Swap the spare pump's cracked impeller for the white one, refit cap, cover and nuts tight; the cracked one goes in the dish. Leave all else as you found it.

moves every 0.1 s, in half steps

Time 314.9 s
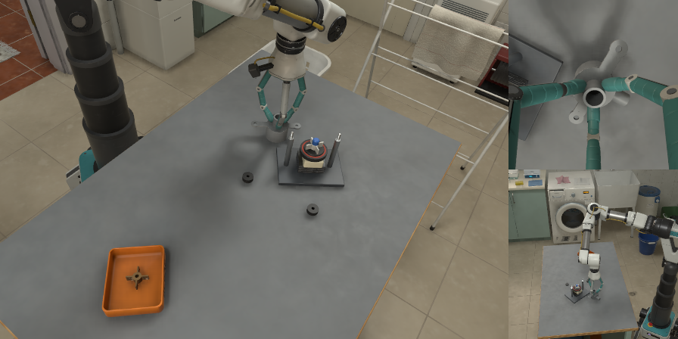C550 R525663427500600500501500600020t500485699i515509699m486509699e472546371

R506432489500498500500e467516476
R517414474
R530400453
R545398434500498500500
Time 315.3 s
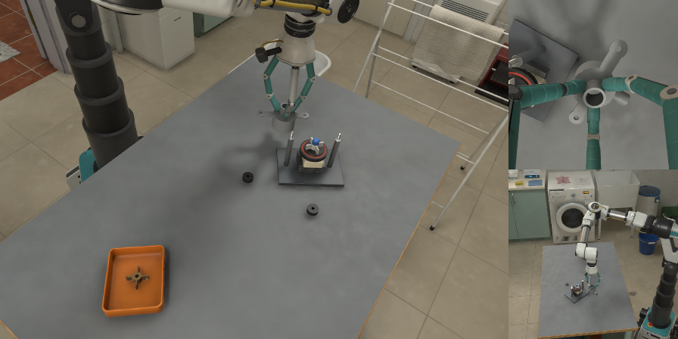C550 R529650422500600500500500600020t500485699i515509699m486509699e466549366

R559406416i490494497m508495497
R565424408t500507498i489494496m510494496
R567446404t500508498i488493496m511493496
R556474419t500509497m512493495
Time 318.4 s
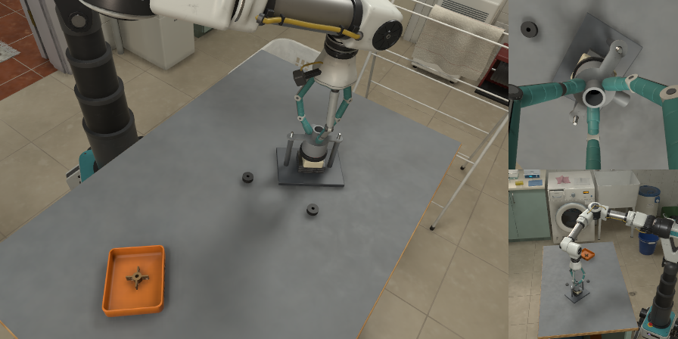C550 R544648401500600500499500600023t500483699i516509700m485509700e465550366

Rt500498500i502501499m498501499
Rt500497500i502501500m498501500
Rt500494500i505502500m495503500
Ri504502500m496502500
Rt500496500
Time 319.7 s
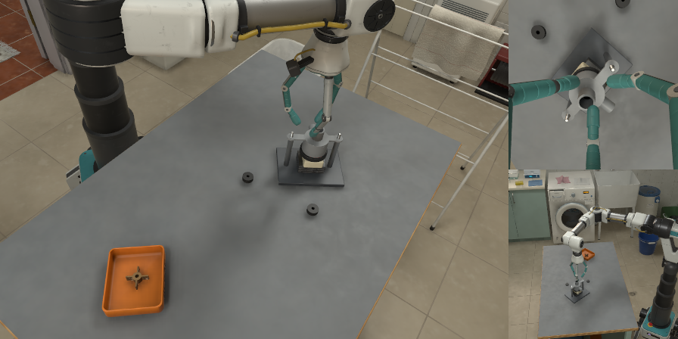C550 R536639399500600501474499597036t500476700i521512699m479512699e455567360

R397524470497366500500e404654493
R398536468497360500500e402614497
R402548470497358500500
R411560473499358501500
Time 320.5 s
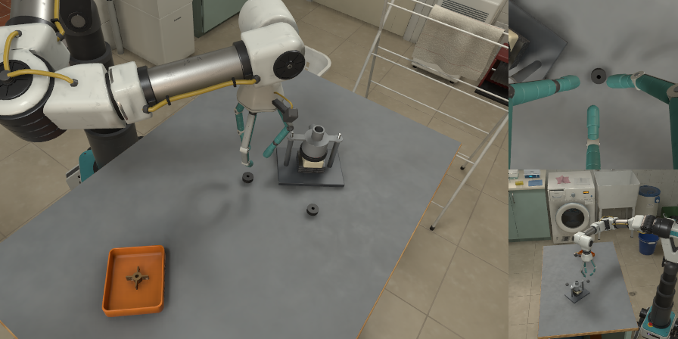C550 R509657391500600500403500477036t500476700i521512699m479512699e427594359

R483560496500394500500
R490542501500426500500
R496524501500458500500
hold
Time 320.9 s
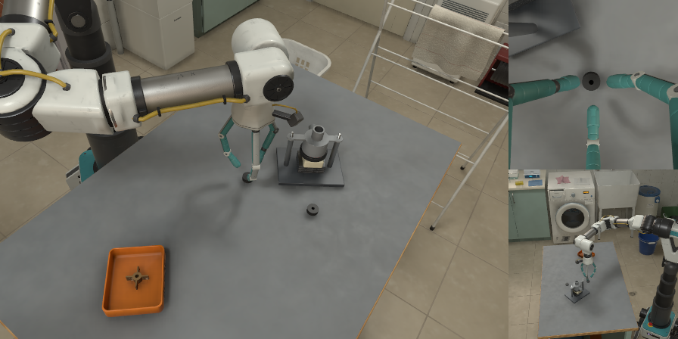C550 R507665390500600500425500434036t500476700i521512699m479512699e424593358

hold
hold
hold
R498506504
R500514506
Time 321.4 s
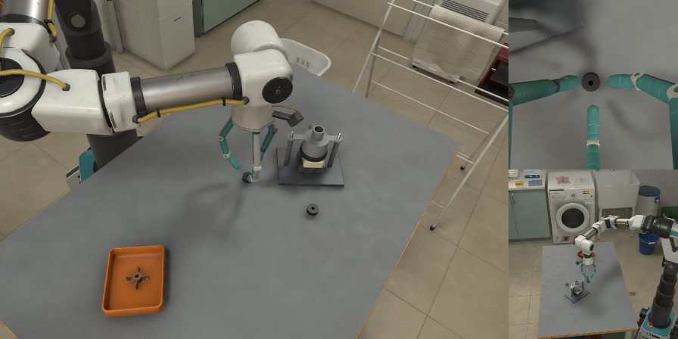C550 R507666390500600500427500432036t500476700i521512699m479512699e424593358

R501522507
R501524504
R500528503
R499528501
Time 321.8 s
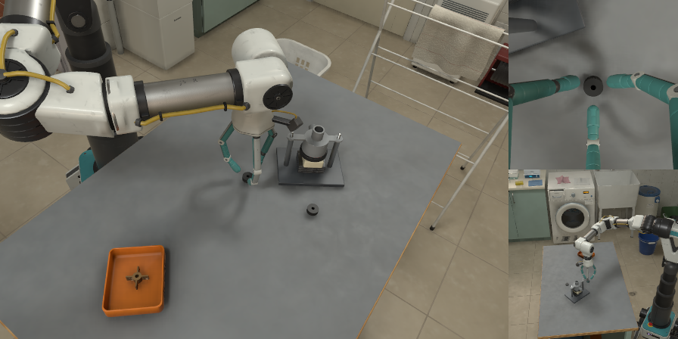C550 R508670391500600500427500432036t500476700i521512699m479512699e424594358

R499524501
R499518501
R499510501
hold
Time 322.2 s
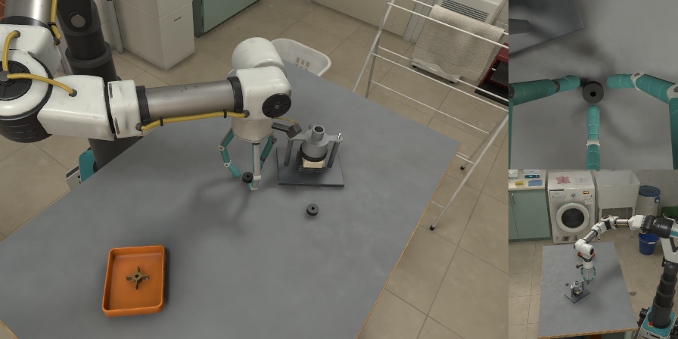C550 R508674391500600500427500432036t500476700i521512699m479512699e425595359

hold
hold
Rt500503500i498499500m502499500
Rt500505500i496498500m504498500
Rt500505500
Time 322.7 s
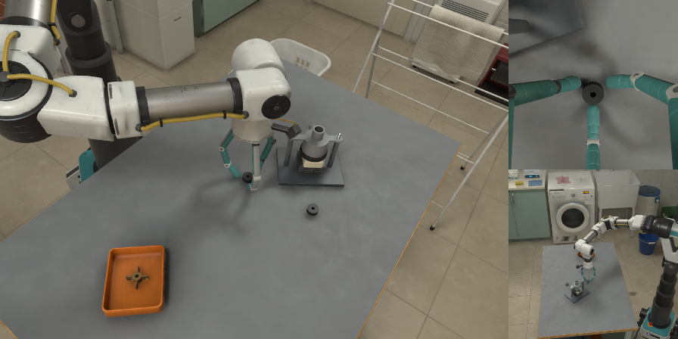C550 R508674391500600500427500432032t500478699i520511699m481511699e424595359

Rt500505500i496498500m504498500
Rt500505500i496498500m504498500
Rt500505500i496498500m504498500
Rt500505500i496497500m504498500
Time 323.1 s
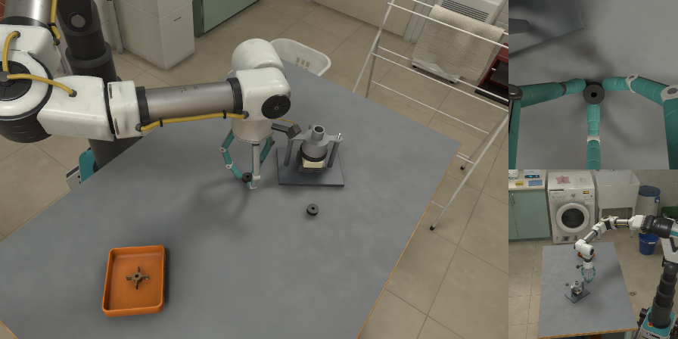C550 R508674391500600500427500432022t500484700i516509700m485509700e424595359

Rt500503499i496497499m504497499
Rt500507497i490494496m509494496
Rt500509496i487492495m512492495
R497496503i488493495m512493495
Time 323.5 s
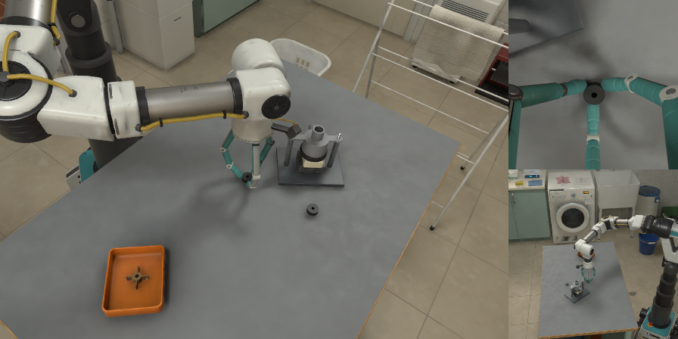C550 R508674391500600500427500432020t500485699i515508699m485508699e424595359

R497486503500494500500
R499472501500484500500
R503454503500450500500
R507440505499414499500
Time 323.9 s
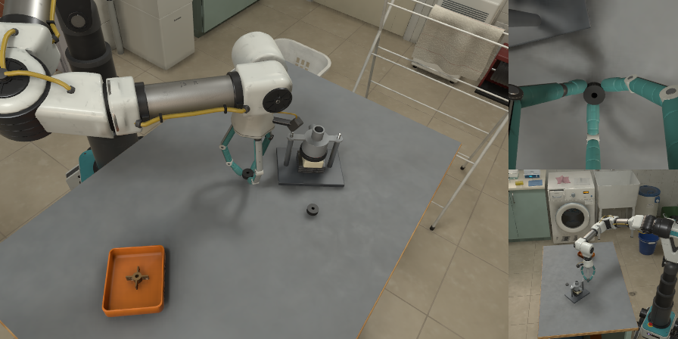C550 R508670391500600500437500422019t500485699i514508699m485508699e425593358

R515426511499380499500
R525414515500362500500
R539406522500354500500
R548404526500350500500
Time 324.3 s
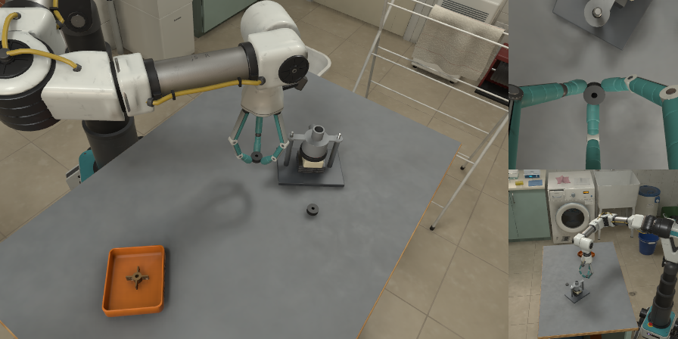C550 R513657393500600500507500400019t500485699i514508699m485508699e430586356

R558410531499350501500
R564416534500348500500m513494496
R565432536500348500500
R564448534500352500500
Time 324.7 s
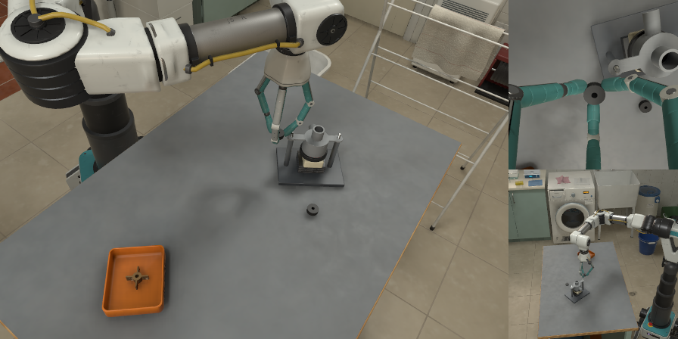C550 R523644398500600500579500439019t500486699i515508699m486509699e442575357

R553472528500374500500
R541494522500400500500
R523504514500438500500
hold
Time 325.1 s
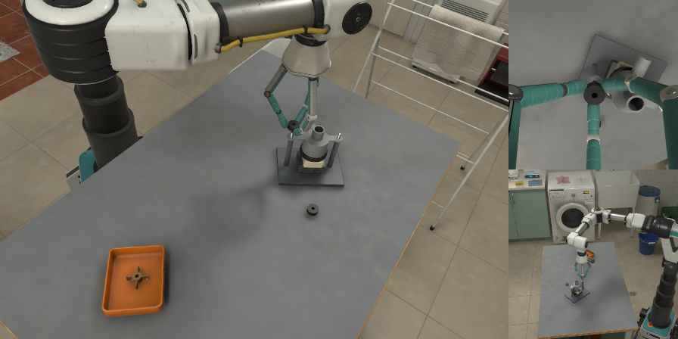C550 R530643401500600500599500487019t500486699i515508699m486509699e451567359

Rt500507498i487494495m513494495
hold
hold
hold
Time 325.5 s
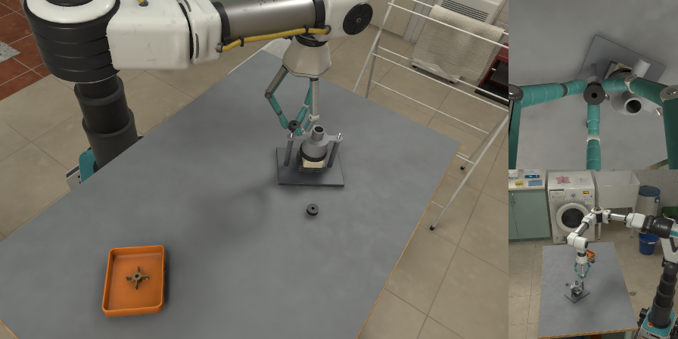C550 R530643401500600500599500490019t500485699i514509699m486509699e452567359

R496500501501482499500
R494502503500464500500
R493506501500450500500
R494508503499450499500
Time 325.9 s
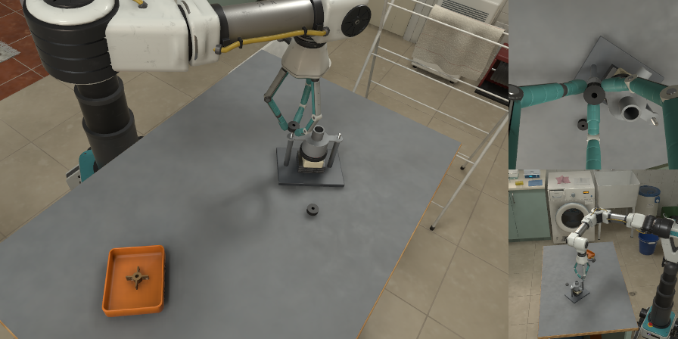C550 R529644401500600500600500508019t500485699i514509699m486509699e451567359

R496508501499462499500
R496508501500474500500
R496506501
R497508503
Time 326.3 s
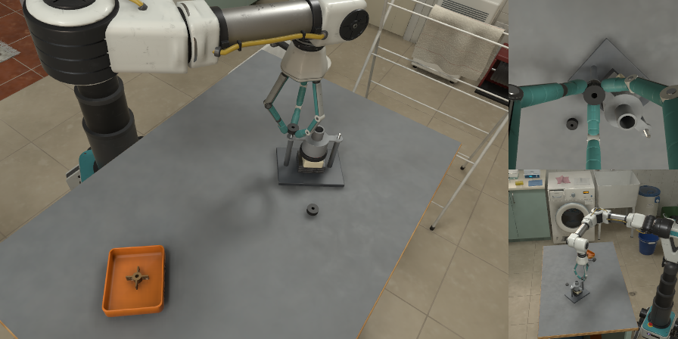C550 R529646402500600500597500523019t500485699i514509699m485509699e451567359

R497510503
R497512500
hold
hold
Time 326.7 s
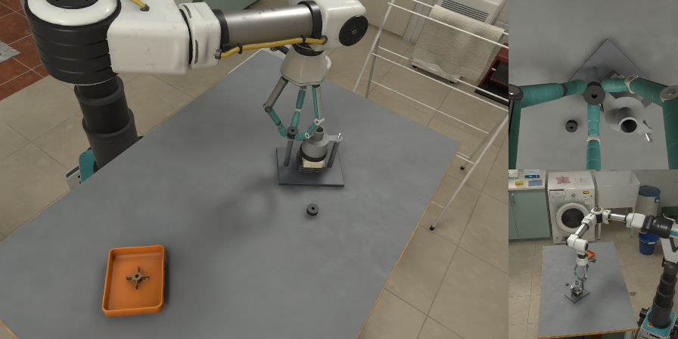C550 R529648401500600500597500523019t500486699i514509699m485509699e451567359

R497498503
hold
Ri488495496
hold
R497496503500524500500
R497496503500566500500
R498496504500604500500
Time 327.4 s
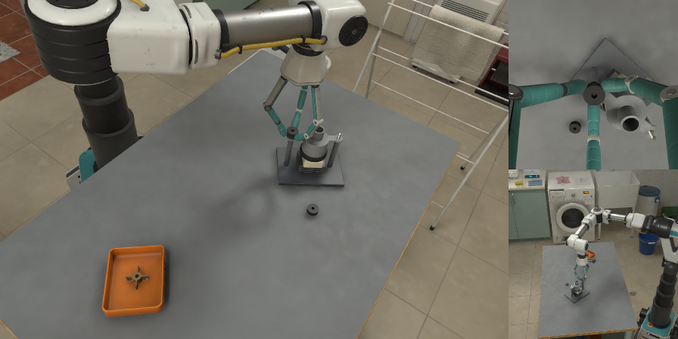C550 R529648401500600500599500512020t500486699i514509699m485509699e451567359

R498496504499628499500
R498496504499638499500
R498496504499642499500
R500496503501642499500
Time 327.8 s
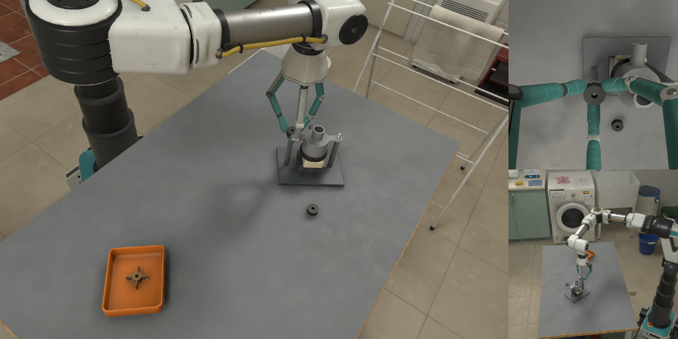C550 R530648402500600500582500443020t500486699i514509699m485509699e452567359

R500496503501642499500
R500496503501642499500
R500496503500642500500
R501496501500642500500
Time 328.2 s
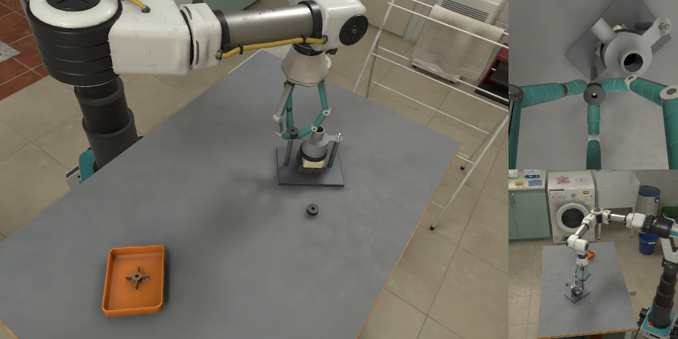C550 R530648402500600500527500404020t500486699i514509699m485509699e452568359

R500496500500642500500e501494499
R500496500500642500500
R499496499500642500500
R499496499500642500500
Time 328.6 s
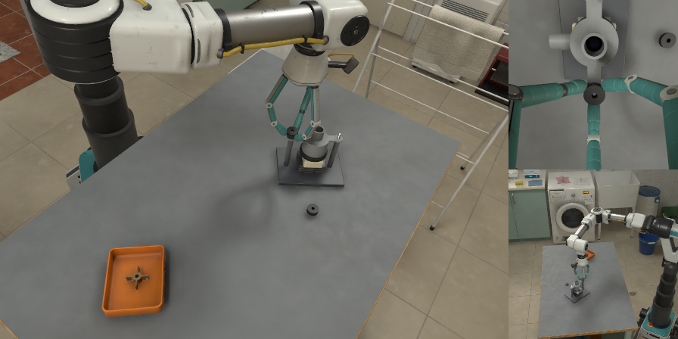C550 R530648402500600500443500418020t500486699i514509699m485509699e452567359

R499496499500642500500
R497496500499642499500
R497496500500642500500
R496496498500642500500
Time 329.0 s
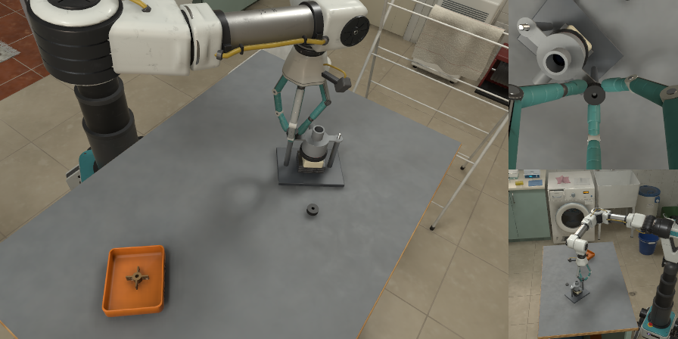C550 R530648401500600500404500473020t500486699i514509699m485509699e452568359

R496496498500642500500
R494496500500642500500e499498499
R494496500500642500500
R494496500500642500500t500506499i487496496
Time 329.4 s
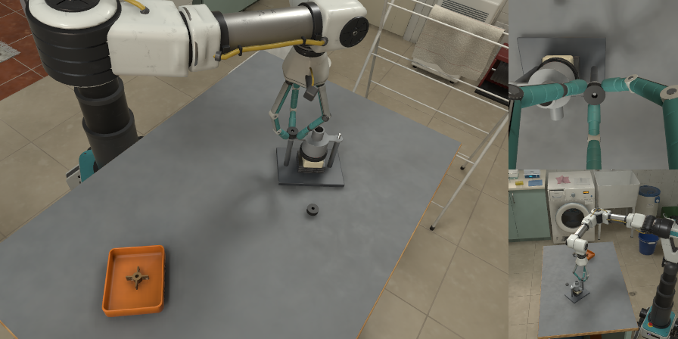C550 R530648401500600500418500558020t500486699i514509699m486509699e451568359

R496496501500642500500
R494496503500642500500
R494496503500642500500
R494496503500644500500m514492495
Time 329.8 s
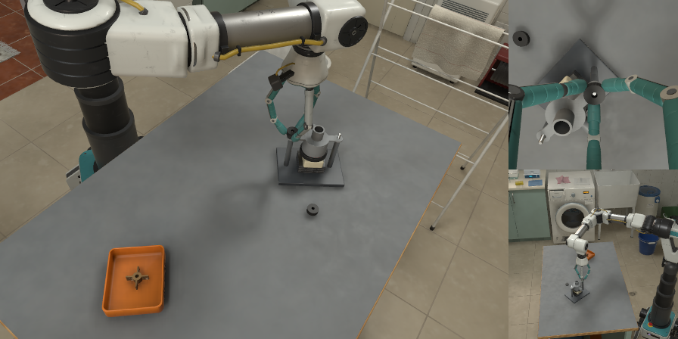C550 R530648401500600500483500599020t500485699i514509699m486509699e451569359

R494496503500644500500
R496496504500642500500
R496496504500642500500e499498499
R496496504500618500500m513494496
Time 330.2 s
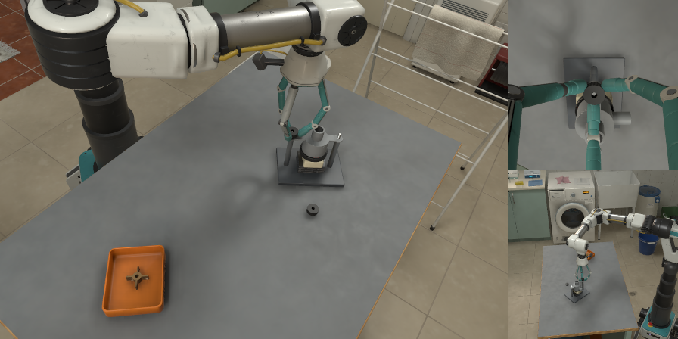C550 R530648401500600500558500582020t500485699i514509699m486509699e451569359

R496496504500578500500
hold
Rm514493495
hold
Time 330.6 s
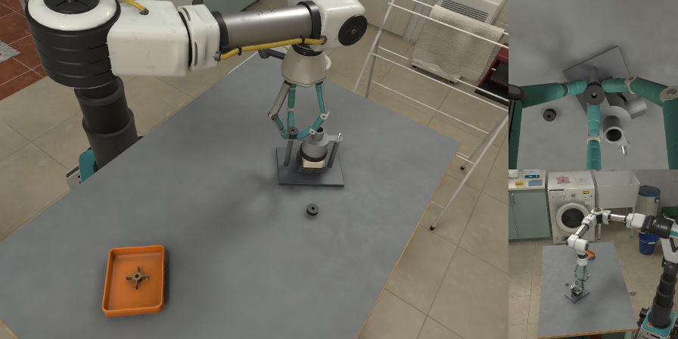C550 R529648401500600500582500558020t500485699i514509699m485509699e451568359

hold
R499496501500498500500t500505498i491496497m511495496
R500496503500494500500t500502499i497499499m504498499
R500494503500480500500t500499500i501500500m499500500
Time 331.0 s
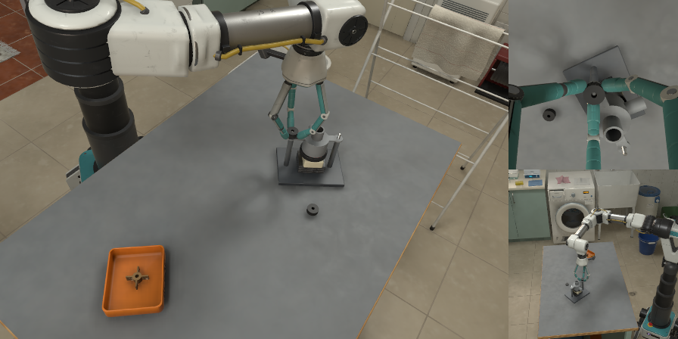C550 R530648401500600500581500559021t500484699i515509699m485509699e451568359

R500494503500462500500t500499500i501501500m499501500
R500494503500428500500t500498500i502501500m498502500
R499494501500396500500t500498500i502502500m498502500
R499496501500374500500t500497500i502502500m497502500
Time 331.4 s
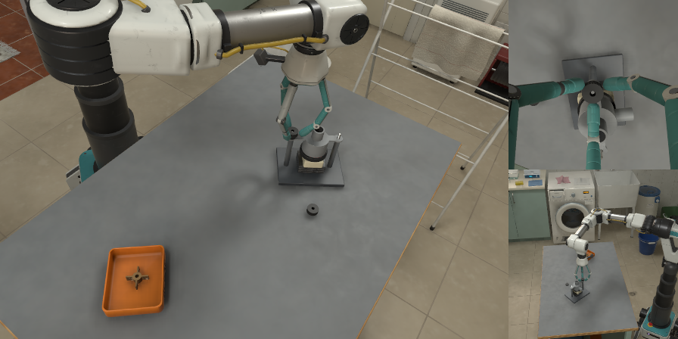C550 R530647401500600500558500581026t500482700i516510699m483510699e452568359

R497496500500362500500i501501500m499501500
R496498501500360500500m501500500e499498499
R496498501500358500500t500499500m501499500
R497498503500358500500t500499500i501499500
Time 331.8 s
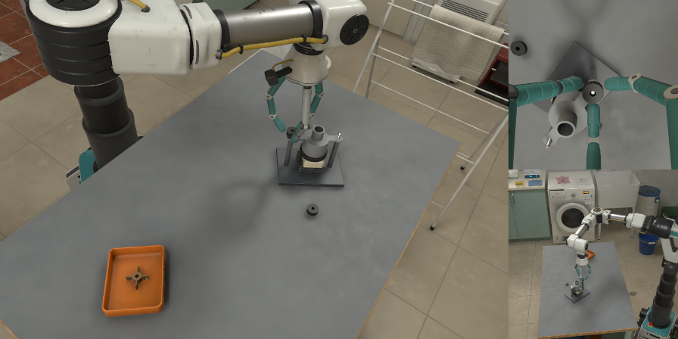C550 R530647401500600500476500597029t500479700i517512699m482511699e452568359

R499496501500358500500m499500500
R499496501500358500500
R499496501500358500500
R496498501500358500500
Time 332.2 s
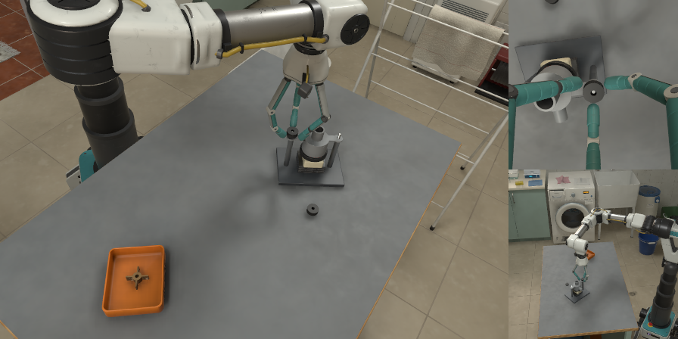C550 R530647401500600500414500552030t500479700i518511699m481511699e452568359

R496498501500358500500
R496498501500356500500e494500497
R497496503501356499500
R497496503501358499500
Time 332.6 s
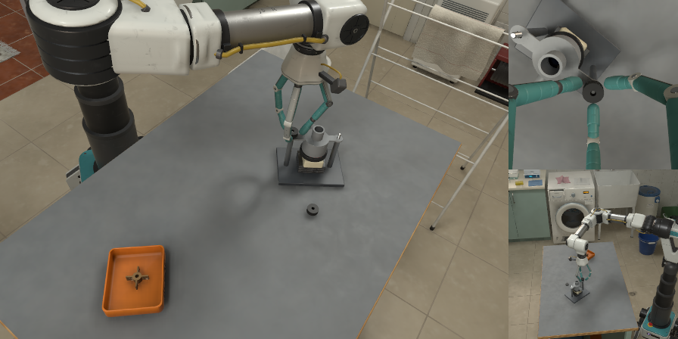C550 R530647401500600500403500475030t500479700i518511699m481511699e452568359

R497496503500358500500
R499496501500358500500
R497498500500358500500
R497498500500358500500
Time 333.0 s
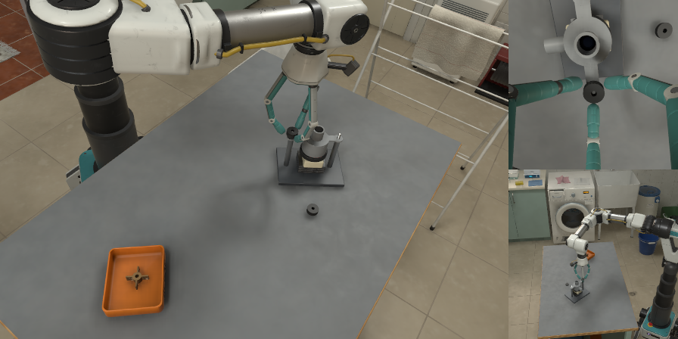C550 R530647401500600500449500414030t500479700i518511699m481511699e452568359

R496498501500358500500
R497496503500358500500e499498499
R497498503500358500500
R499498501500358500500
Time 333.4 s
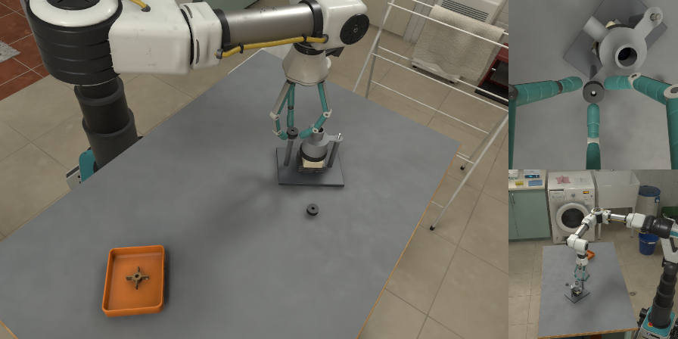C550 R530647401500600500515500401030t500479700i518511699m481511699e452568359

R497500500500364500500
R497500500500400500500
hold
R497498503
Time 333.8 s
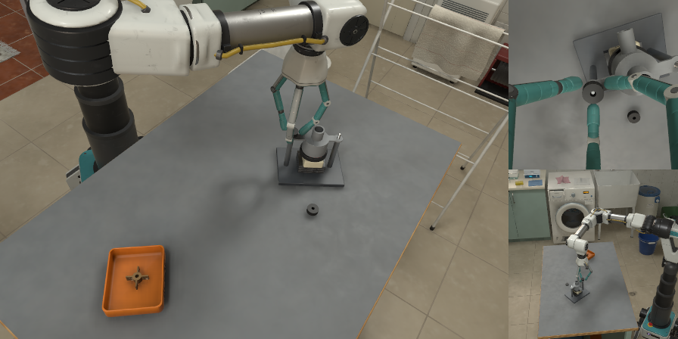C550 R530648401500600500570500429030t500479700i518511699m481511699e452568359

hold
hold
hold
Rt500506500i496498500m504498500
hold
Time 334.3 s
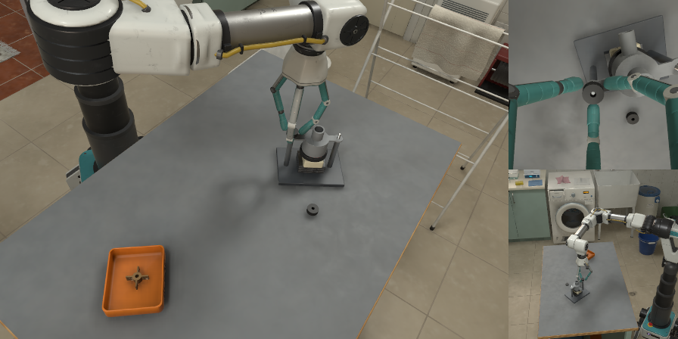C550 R530648401500600500571500429025t500482700i517510699m483510699e452568359

Rt500506500i496498500m504497500
Rt500500499i496498500m504497500
Rt500502499i499499500m501499500
Rt500507498i494496498m506496498
Rt500512497i489494496m511494496
Ri489493496
R497496500501522499500m511494496
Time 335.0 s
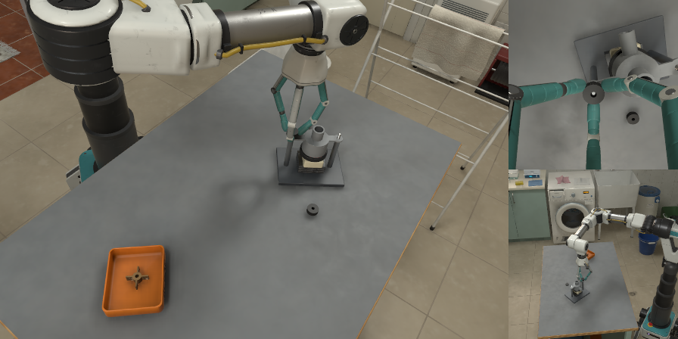C550 R530648401500600500571500429020t500484699i514509699m486509699e452568359

R497496500501564499500
R499496501500604500500m510493496e499498499
R499498501500628500500i489495496
R499496501500638500500t500507498i491498497m505493498
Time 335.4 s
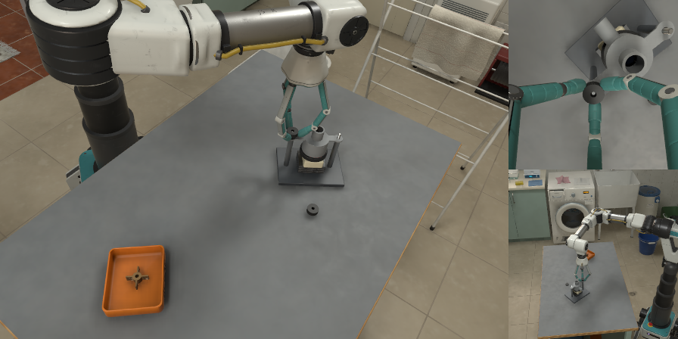C550 R530648401500600500524500403020t500484699i515507699m487510699e452568359

R497496503500640500500
R496496501500642500500m505493497
R496498501500642500500m506493497e499498499
R496498501500642500500
